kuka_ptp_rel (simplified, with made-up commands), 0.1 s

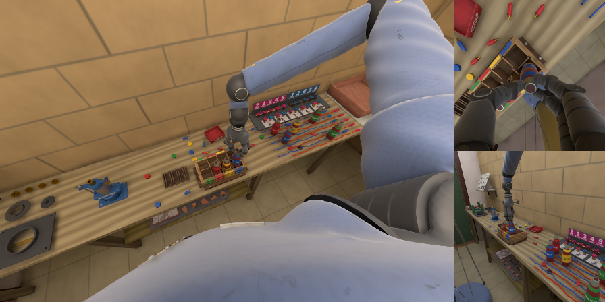R joints 98 39 -122 127 -66 -10 -54, 552 -190 1027, -2 -2 -100, -66 -75 2, 14, tips 0 -20 176, 15 17 178, -15 16 177. Torso joints 926. Base. Head -15 57. Camera 125 -25 1728, 52 -14 -84, -26 -97 0

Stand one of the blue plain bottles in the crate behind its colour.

PTP_REL {A1 -0.90, A2 -0.10, A3 -0.21, A4 -0.57, A5 0.41, A6 -0.77, A7 -0.50}
GRIP(0.1)
